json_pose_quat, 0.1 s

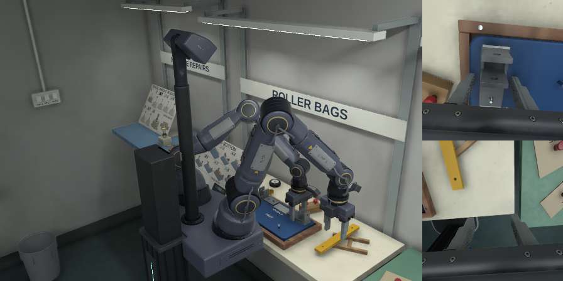R 293 -420 182, 0 0 -100, 0 -100 0, 58. L 411 -135 55, -1 1 -100, -100 0 1, 58. Base. Camera -690 -1156 1030, 51 77 -38, 82 -57 -6
{"right": {"position": [0.293, -0.420, 0.182], "rotation": [0.001, -1.000, -0.001, -0.002], "gripper": 0.058}, "left": {"position": [0.411, -0.135, 0.055], "rotation": [0.001, -0.707, 0.708, 0.005], "gripper": 0.058}, "base": [0.000, 0.000, 0.000]}

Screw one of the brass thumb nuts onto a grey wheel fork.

{"right": {"position": [0.293, -0.419, 0.182]}, "left": {"position": [0.412, -0.135, 0.072], "rotation": [0.001, -0.710, 0.704, 0.005]}}
